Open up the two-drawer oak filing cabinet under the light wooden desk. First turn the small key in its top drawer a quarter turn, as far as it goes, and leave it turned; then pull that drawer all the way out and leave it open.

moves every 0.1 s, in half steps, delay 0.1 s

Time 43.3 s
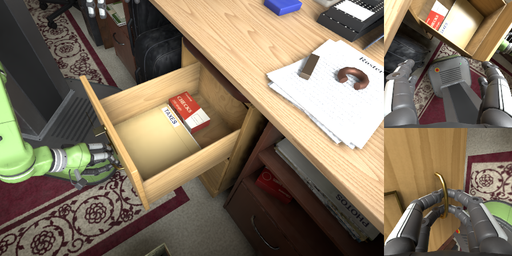C555 R448669334561569539442572463000t518492647i518501644m482502644r482494646e383581367 L454591414508597477456482412126t518574647i518426647m482426647r482574647e393569466

R494498500t500495500i500510502m500509502r500495500
R492494497t500491499i500515501m500514501r500490499
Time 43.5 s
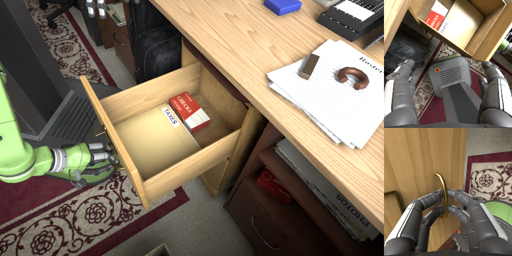C555 R447669334561569539442572463000t518491647i518502645m482503645r482492647e383581366 L454591414508597477456483412126t518574647i518426647m482426647r482574647e393569466

R486486491t500485499i500518501m500518501r500485499
R482480487t500480498i500519500m500519500r500480498 L500502500
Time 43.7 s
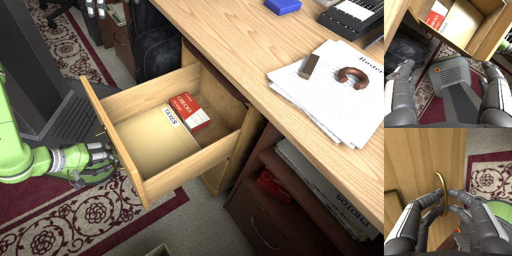C555 R447668334561569539442573463007t518487647i518509646m482510646r482487648e383581367 L454591414508597477456483412126t518574647i518426647m482426647r482574647e393569465

R472480482t500484500i500518501m500518501r500480499
R464480476m500512500r500489500
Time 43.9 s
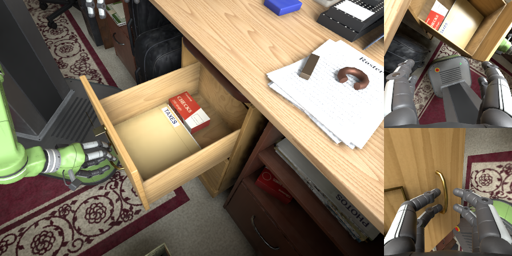C555 R444666333561569539442573463030t518475647i518521646m482521646r482477647e383580368 L454591414508597477456483412126t518574647i518426647m482426647r482574647e393569465

R457482475t500498500i500507500r500496500
R456484470r500501500
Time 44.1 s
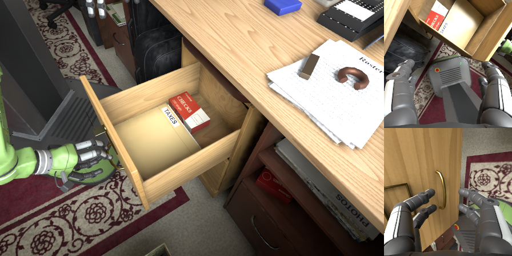C555 R441663330562568539442573463047t518467647i518530647m482530647r482466646e383580368 L454591414508597477456483412126t518574647i518426647m482426647r482574647e393569465

R454490469r500501500
R457494472
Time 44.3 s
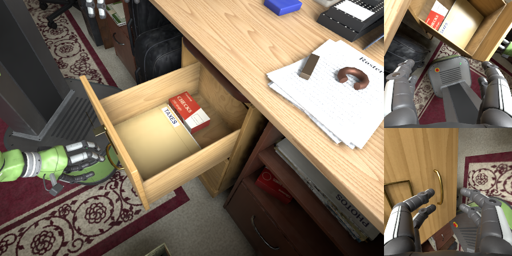C555 R436661327562568539442573463050t518467646i518532647m482533647r482466646e384579367 L454591414508597477456483412126t518574647i518426647m482426647r482574647e393569465

R467496479
R478498485
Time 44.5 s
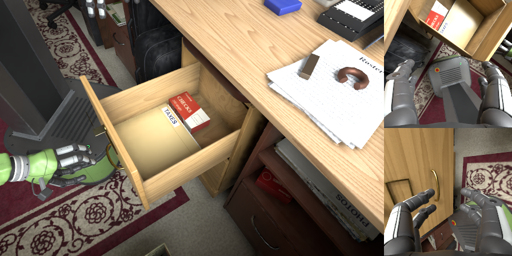C555 R431660324562568539442573463050t518467646i518533647m482533647r482467646e385579366 L454591414508597477456483412126t518574647i518426647m482426647r482574647e393569465

L499502501
R497502497
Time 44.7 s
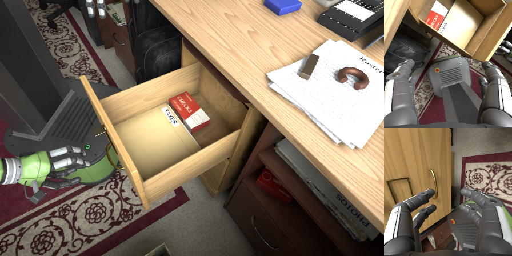C555 R429660323562568539442573463050t518467646i518533647m482533647r482467646e385579365 L454591414508597477456483412126t518574647i518426647m482426647r482574647e393569465

hold
hold
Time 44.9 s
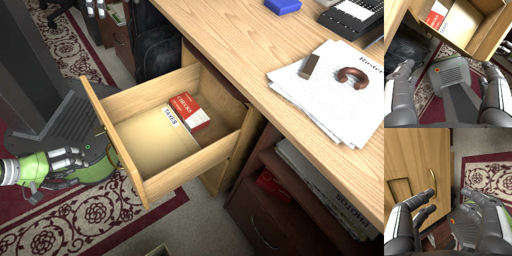C555 R428660322562568539442573463050t518467646i518533647m482533647r482467646e386579364 L454590414508597477456483412126t518574647i518426647m482426647r482574647e393569466

hold
hold
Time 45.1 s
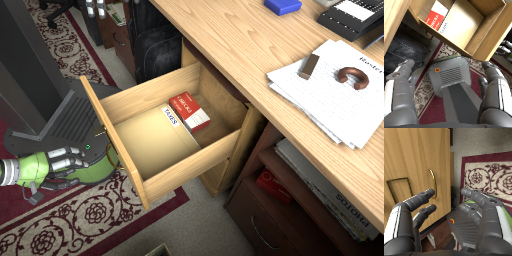C555 R428660322562568539442573463050t518467646i518533647m482533647r482467646e386579364 L454590414508597477456483412126t518574647i518426647m482426647r482574647e393569466

hold
hold
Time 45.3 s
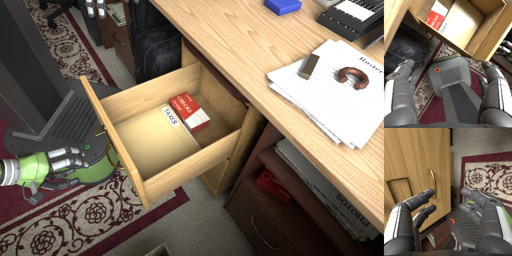C555 R429660322561568539442573463050t518467646i518533647m482533647r482467646e385579364 L454590414508597477456483412126t518574647i518426647m482426647r482574647e393569466

hold
hold
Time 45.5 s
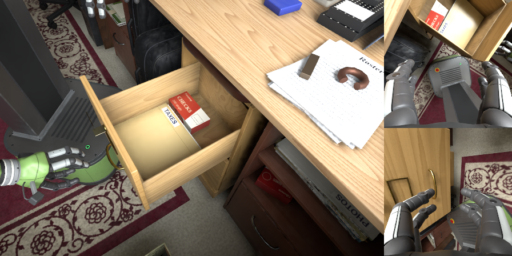C555 R429660322561568539442573463050t518467646i518533647m482533647r482467646e385579364 L454590414508597477456483412126t518574647i518426647m482426647r482574647e393569466

done
